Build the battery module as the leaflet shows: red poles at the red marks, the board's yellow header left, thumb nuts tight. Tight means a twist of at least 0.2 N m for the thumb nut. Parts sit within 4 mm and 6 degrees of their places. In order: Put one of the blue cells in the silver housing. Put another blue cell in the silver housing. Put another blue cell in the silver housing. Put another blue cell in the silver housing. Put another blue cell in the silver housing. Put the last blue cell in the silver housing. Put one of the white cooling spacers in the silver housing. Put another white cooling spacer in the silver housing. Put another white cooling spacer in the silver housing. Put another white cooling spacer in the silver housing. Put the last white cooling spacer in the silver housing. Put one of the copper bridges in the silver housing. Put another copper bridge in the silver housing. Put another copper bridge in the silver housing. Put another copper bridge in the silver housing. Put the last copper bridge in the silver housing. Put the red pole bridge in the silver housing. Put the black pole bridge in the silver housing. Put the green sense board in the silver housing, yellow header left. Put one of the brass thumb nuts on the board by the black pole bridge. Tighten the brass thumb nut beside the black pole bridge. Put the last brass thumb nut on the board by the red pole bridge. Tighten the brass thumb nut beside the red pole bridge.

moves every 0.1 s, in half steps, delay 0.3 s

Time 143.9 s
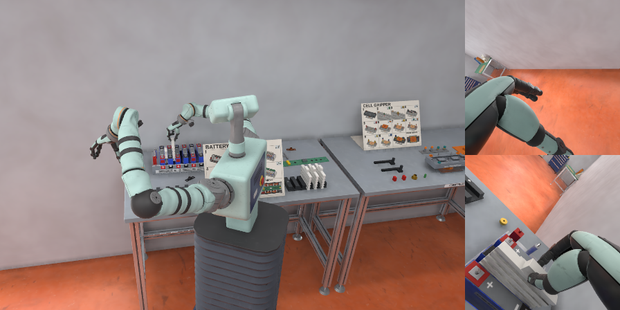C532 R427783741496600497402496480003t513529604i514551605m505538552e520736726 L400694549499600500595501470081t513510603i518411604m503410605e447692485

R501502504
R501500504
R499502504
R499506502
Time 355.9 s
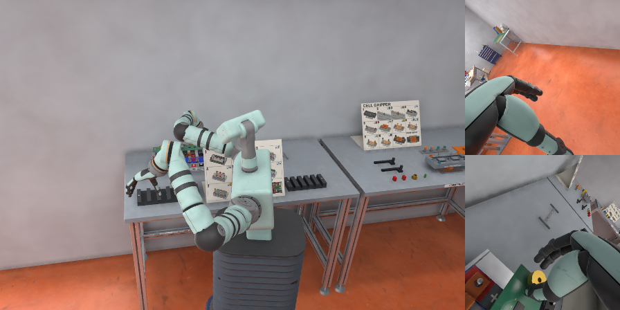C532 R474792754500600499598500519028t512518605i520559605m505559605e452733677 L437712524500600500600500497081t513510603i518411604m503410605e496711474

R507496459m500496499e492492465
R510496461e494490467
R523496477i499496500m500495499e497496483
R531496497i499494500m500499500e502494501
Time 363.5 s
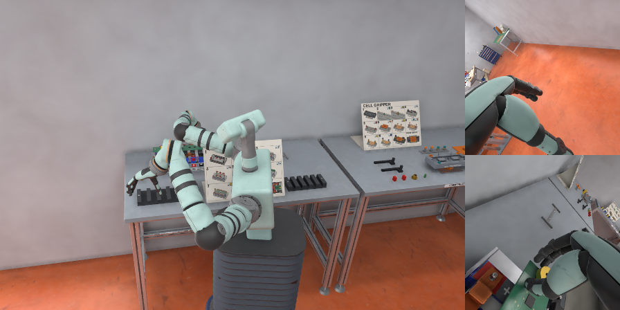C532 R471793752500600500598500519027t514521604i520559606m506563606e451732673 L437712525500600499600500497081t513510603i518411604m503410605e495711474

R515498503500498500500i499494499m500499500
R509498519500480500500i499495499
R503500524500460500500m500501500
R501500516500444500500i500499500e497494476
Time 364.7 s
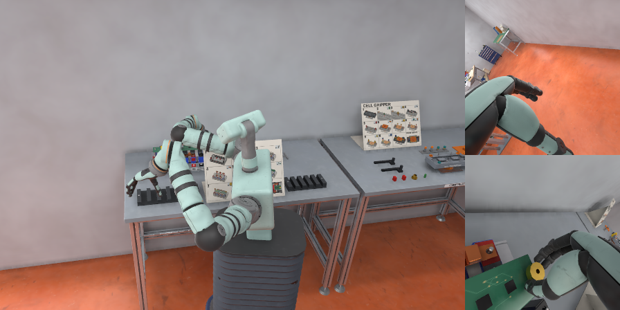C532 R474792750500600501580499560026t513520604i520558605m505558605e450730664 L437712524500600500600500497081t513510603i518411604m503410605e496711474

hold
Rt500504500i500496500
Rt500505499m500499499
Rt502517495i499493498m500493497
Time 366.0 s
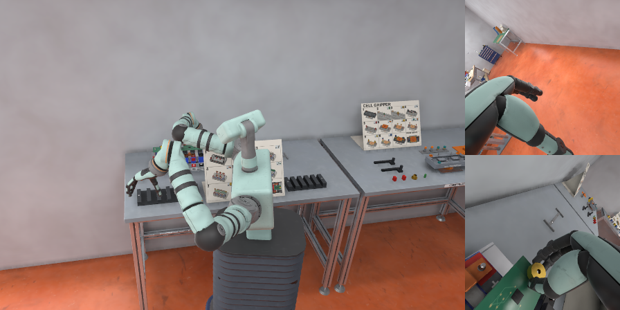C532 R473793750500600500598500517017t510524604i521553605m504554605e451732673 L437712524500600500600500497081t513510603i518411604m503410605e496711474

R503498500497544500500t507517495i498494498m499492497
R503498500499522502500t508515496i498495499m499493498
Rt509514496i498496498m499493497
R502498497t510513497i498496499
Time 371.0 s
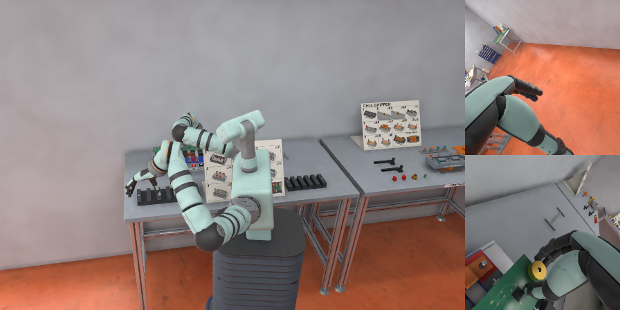C532 R473793750499600500590501543034t511515605i520561605m505561605e450731666 L437712523500600500600500497081t513510603i518411604m503410605e496711474

hold
R503498500
Rt500506500i500495500m500494500
hold
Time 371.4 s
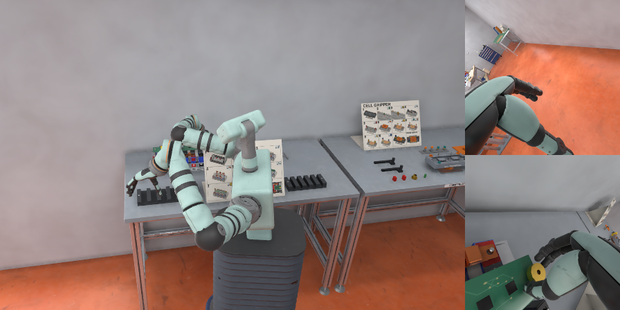C532 R473793750500600500580500560031t513518605i520561605m506561606e450731664 L437712524500600500600500497081t513510603i518411604m503410605e496711474

Rt500506500i500495500m500494500
Rt500501500i500494500m500495500
Rt500507498i499497499m500496498
Rt502519494i499492498m499491496
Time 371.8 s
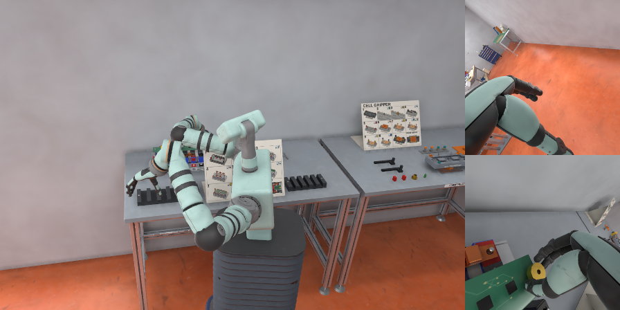C532 R474793750500600500580500560023t513521605i520557605m506556606e450731664 L437712524500600500600500497081t513510603i518411604m503410605e496711474

Rt503530487i498488495m499486493
Rt503531486i498488495
R500498500500514500500t503531486i498486495m499485493
R496498502499536502500m499484493e501510523
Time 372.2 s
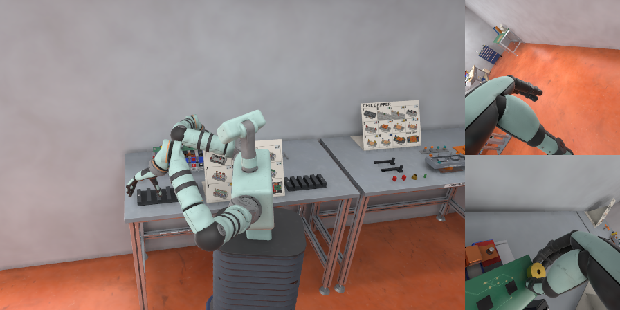C532 R474793750500600500580500560018t513523604i520554605m505555605e449731664 L437712524500600500600500497081t513510603i518411604m503410605e496711474

R495498504499552502500t503529487
R497498505500558500500t505528488
R499498504500560500500t507526490i497488496e512498550
R500498503500560500500t510523491i497490497m501485494
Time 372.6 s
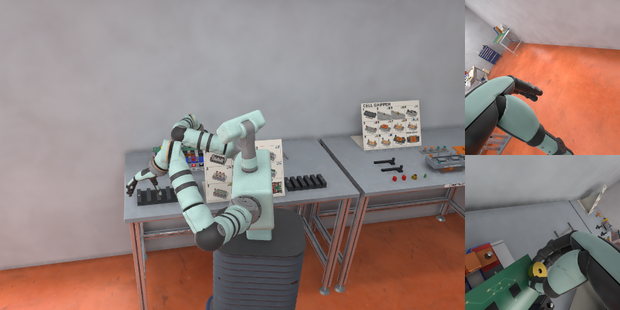C532 R473793750500600500592500539016t509526604i521553605m504556606e450733668 L437712524500600500600500497081t513510603i518411604m503410605e496711474

R502498501500558500500t512521493i497492497m501486494
R502498501499558502500t514518494i498494498m500487495
R502498501499546502500t516516495i498495498m499487495
R502498497499522502500t510515495e511490522
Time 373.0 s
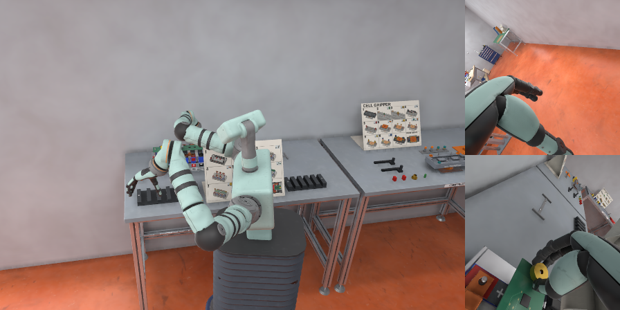C532 R473793751501600500600499495016t504526603i521552605m506558606e453733679 L437712524500600500600500497081t513510603i518411604m503410605e496711474

Rt503514495m499482493
R497496493502502501500t497512495i499495498m499480491
Rt496513495
Rt496514495i499494499m499480491
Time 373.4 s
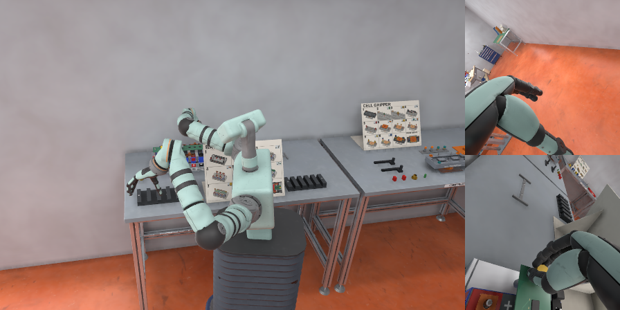C532 R474793752500600499597500475008t519533602i519548603m505557606e456731686 L437712525500600499600500497081t513510603i518411604m503410605e496711474

R497496490t498507497i500498499m500490496
R499496484499498502500t500499500i500501500m501500500
R498496482499480502500t500496500i500503500m501502500
R499496484499452502500t498496500i500503500m500503500
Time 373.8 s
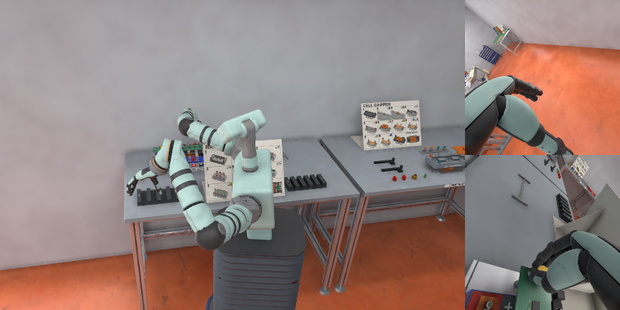C532 R474793752501600500597499474003t519535602i519546603m504556605e456731685 L437712525500600499600500497081t513510603i518411604m503410605e495711474

R499494487500430500500t497496501i500503500m500503500e477508435
R501494488502422501500t496496501i500503500m500503500e481504430
R501496491502420501500t493490502i500506501m500503500e486498436
R505496493500420500500t491487502i499508501m500501500e491492443
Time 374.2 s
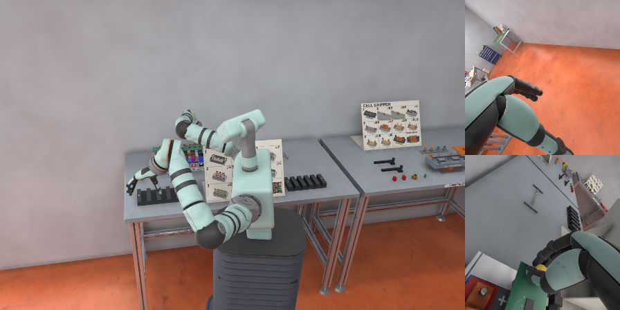C532 R474793751500600500600500506011t523531601i520551604m505559605e452732676 L437712525500600499600500497081t513510603i518411604m503410605e496711474

R505496496501438498500t489486502i499508501e496490461
R504496498501470498500t489489501i500506501
Rt496497501i501501501
Rt500502500
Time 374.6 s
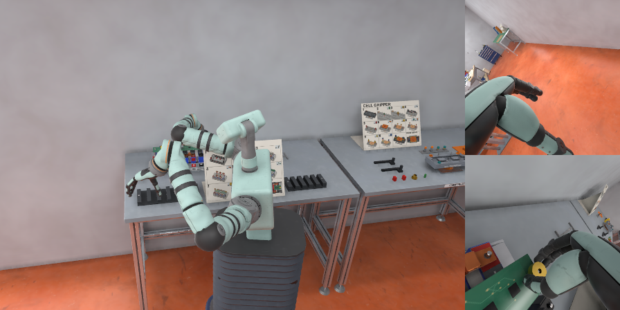C532 R474793750500600500582500558028t515519604i519560605m505561605e450730665 L437712524500600500600500497081t513510603i518411604m503410605e496711474

Rt503504500
Rt502507500i500495500m500495500
Ri500494500
Rt500505500i500494500m500495500
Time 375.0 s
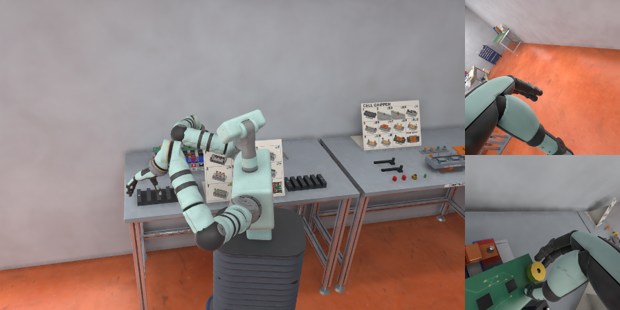C532 R474793750500600500580500560032t512517605i520561606m505561605e450730664 L437712524500600500600500497081t513510603i518411604m503410605e496711474

Rt500505500i500494500m500495500
Rt500505499i499496499m500497499
Rt502517495i498491497m500492497
R502498501t503528489i498486495m499487494
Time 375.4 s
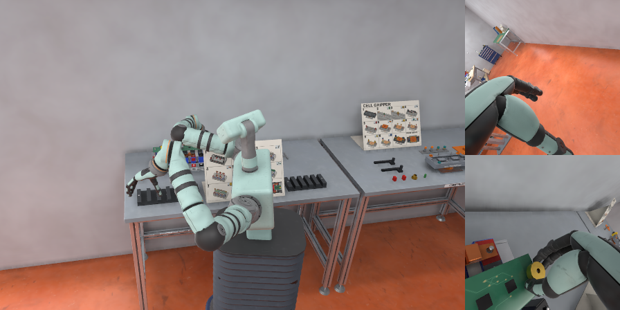C532 R474793750500600500580500560021t513521605i520555606m505555606e450730664 L437712524500600500600500497081t513510603i518411604m503410605e496711474

Rt503530487i498485494m499487493
R500496503500514500500t503531486i498484494m499485493
R495498507500538500500
R494498508500554500500t503529487
R495498507500558500500t506527489i497486495m501486494
R498498506500558500500t508524491i497487496m501486494
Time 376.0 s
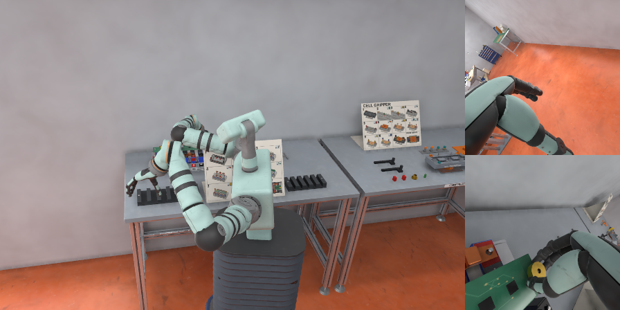C532 R473793750500600500587500549017t510525604i521553605m504555605e450732667 L437712524500600500600500497081t513510603i518411604m503410605e496711474

R498498506502558501500t511521493i498489497m500487495e515488555
R499498504500560503500t513518494i498491497m499487495
R502498504499560502500t514516496i498493498m499488496
R502498501499546502500t509513496i498496498m499488496
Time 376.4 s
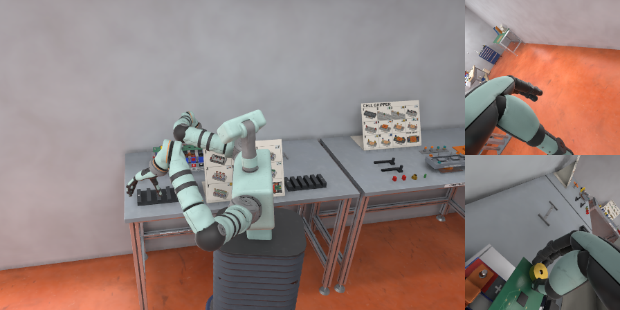C532 R473793751501600500600499506016t504526603i520551605m506557606e452733677 L437712524500600500600500497081t513510603i518411604m503410605e496711474

R500498497499522502500t502510497m498485494
Rt497504498i500498499m499487495
Rt496504498m499484493
Rt496508497i500497499m499483493
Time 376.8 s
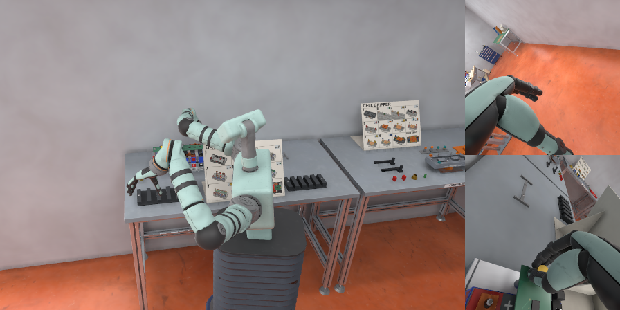C532 R474793753500600500597500474007t518533602i519548604m506557606e456731686 L437711525499600499600500497081t513510603i518411604m503410605e495711474

R497496490t498504499i500498500m499491497
R499496487502498501500t500501500i500501500m499500500
R500496486502480501500t501500500m500501500
R499496487499450502500t499499500i500503500m500502500e480508449
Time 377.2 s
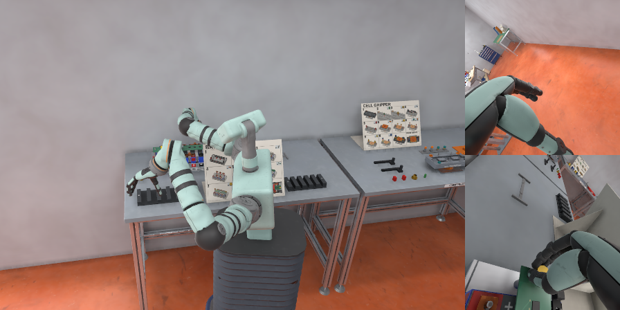C532 R474793752500600500597500474007t518532602i519547603m506556605e456731686 L437712525500600499600500497081t513510603i518411604m503410605e495711474

R501496488500430500500t498498500i500503500m500503500e477508435
R501496491500424500500t497497500i499503500m500503500e479510432
R501496491500422500500t493490502i500508501m500504500e485504438
R502496494500420500500t490486502i500510501m500501500e491490443
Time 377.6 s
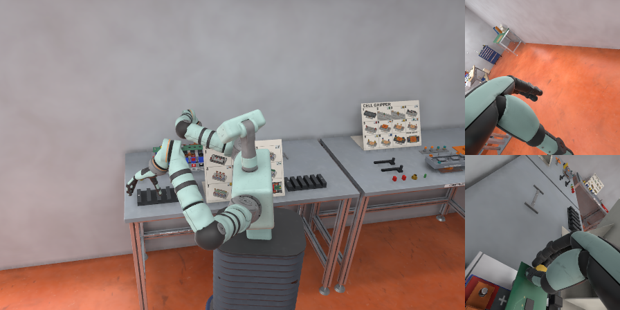C532 R474793751500600500600500507011t522531602i520550604m506559605e452732676 L437712525500600499600500497081t513510603i518411604m503410605e496711474

R503496495501438498500t489485502i500511501
R505496496501470498500t489488501i500505501
Rt496496500i500501500
Rt500501500
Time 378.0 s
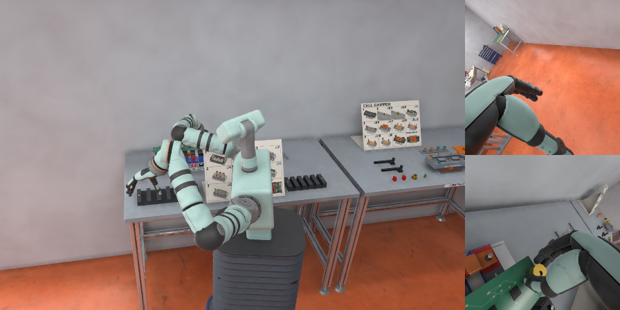C532 R473793751500600500582500557029t515520604i520560605m506561606e450731665 L437712524500600500600500497081t513510603i518411604m503410605e496711474

Rt503504500
hold
Rt502503500i500498500m500497500
Rt501505500i500492500m500494500
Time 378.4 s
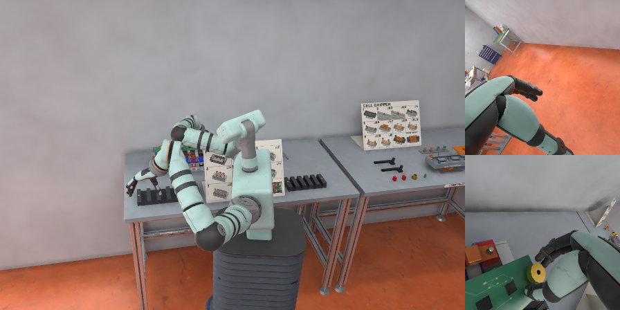C532 R474793751500600500580500560032t511516604i520561605m506561606e450731664 L437712524500600500600500497081t513510603i518411604m503410605e496711474

Rt500505500i500491500
Rt500505500i500496500m500494500
Rt500501500i500498500m500497500
Rt501512497i500496499m499494498
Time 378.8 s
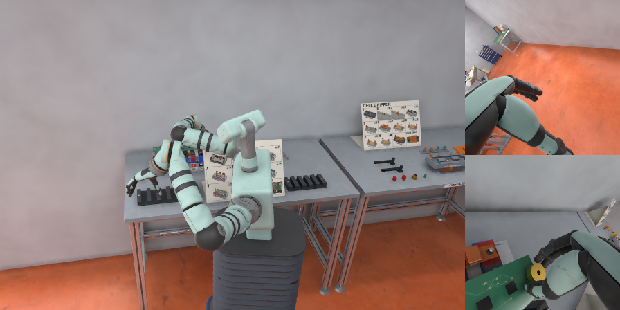C532 R474793750500600500580500560023t513520605i520555605m506556606e450731664 L437712524500600500600500497081t513510603i518411604m503410605e496711474

Rt502523492i499490497m499489495
Rt502524491i499490496m499489494
R502498501500504500500t502523492i498490497m500488495
R497498500500526500500
R493498503500548500500
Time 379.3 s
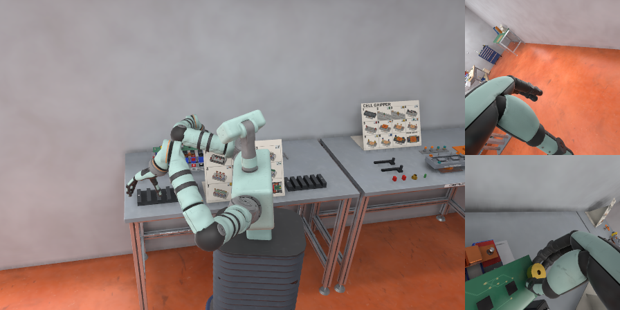C532 R474793750500600500580500560018t513523604i520553605m505554605e450731664 L437712524500600500600500497081t513510603i518411604m503410605e496711474

R493498503500556500500t503523492i499489496m499486494
R496498502500558500500t506525490i499487495m498483492e509498546
R499498502500560503500t509527489i498486495m498481491
R500498503500560503500t511527489m498480491
